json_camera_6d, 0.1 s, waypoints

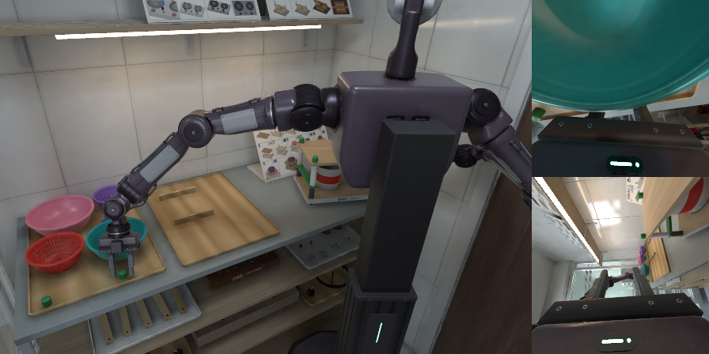R 497 -106 1285, -97 -16 19, -4 87 50, 44. L -446 297 1107, 2 99 15, 99 -5 14, 42. Base. Camera 823, 2 -88 -48
{"right": {"position": [0.497, -0.106, 1.285], "rotation": [0.245, -0.473, 0.846, -0.040, 0.867, 0.497], "gripper": 0.044}, "left": {"position": [-0.446, 0.297, 1.107], "rotation": [-0.145, -0.150, 0.978, 0.989, -0.047, 0.139], "gripper": 0.042}, "base": [0.000, 0.000, 0.000]}

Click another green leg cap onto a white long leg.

{"right": {"position": [0.497, -0.106, 1.285], "rotation": [0.245, -0.473, 0.846, -0.041, 0.867, 0.497], "gripper": 0.044}, "left": {"position": [-0.447, 0.297, 1.107], "rotation": [-0.152, -0.141, 0.978, 0.988, -0.045, 0.147], "gripper": 0.002}, "base": [0.000, 0.000, 0.000]}
